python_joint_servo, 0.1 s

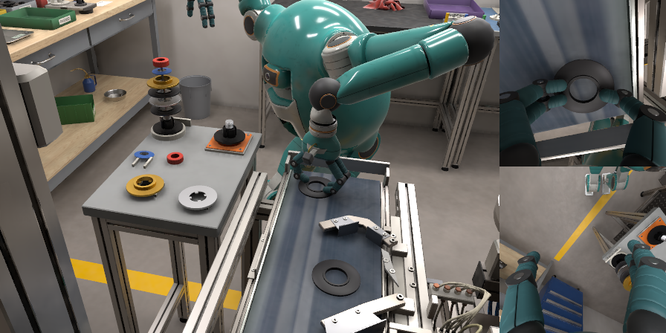R joints 27 145 38 114 -29 90 141, 317 -194 272, 0 0 -100, 0 100 0, 126, tips 0 -75 146, 12 74 147, -12 74 147. L joints 97 131 -86 139 -81 68 -33, 286 420 4, -1 0 -100, 47 -88 0, 43, tips 0 31 130, 12 -29 130, -12 -29 130. Torso joints 381. Base. Camera 831 1094 597, -40 -75 -53, -88 47 0
right.servo_j([0.463, 2.524, 0.658, 1.994, -0.514, 1.566, 2.469])
right.gripper.move(0.126)
right.move_thumb(0.000, -0.075, 0.146)
right.move_index(0.012, 0.074, 0.147)
right.move_middle(-0.012, 0.074, 0.147)
left.servo_j([1.695, 2.284, -1.495, 2.429, -1.409, 1.190, -0.569])
left.gripper.move(0.043)
left.move_thumb(0.000, 0.031, 0.130)
left.move_index(0.012, -0.029, 0.130)
left.move_middle(-0.012, -0.029, 0.130)
torso.move(0.381)
base.move(0.000, 0.000, 0.000)

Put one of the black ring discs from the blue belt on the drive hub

right.servo_j([0.462, 2.526, 0.659, 1.992, -0.513, 1.566, 2.469])
left.servo_j([1.693, 2.282, -1.502, 2.427, -1.411, 1.184, -0.572])
left.gripper.move(0.037)
left.move_thumb(0.000, 0.030, 0.130)
left.move_index(0.012, -0.024, 0.130)
left.move_middle(-0.012, -0.024, 0.130)
